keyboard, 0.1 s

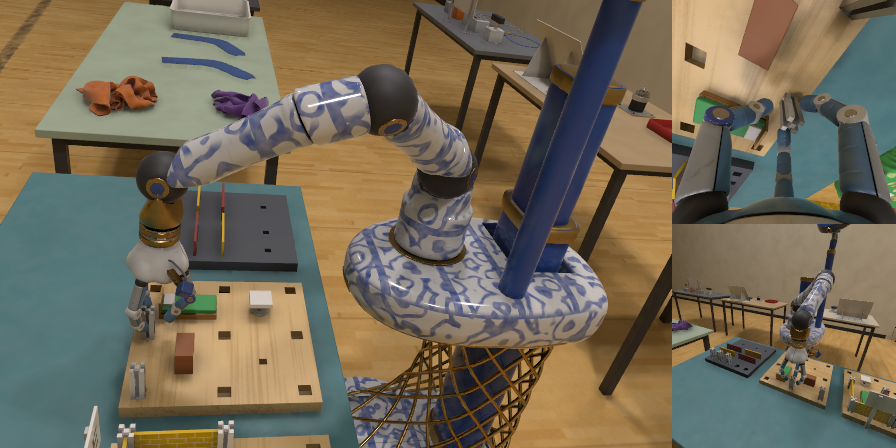R -204 645 722, -6 100 -2, -99 -6 -15, 38, tips 0 -23 146, 26 14 146, -25 15 146. Base. Camera 692, 8 51 86, 99 -15 0

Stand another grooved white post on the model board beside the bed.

> r10 w1 z9 index -2 -1 0 middle 2 -1 1
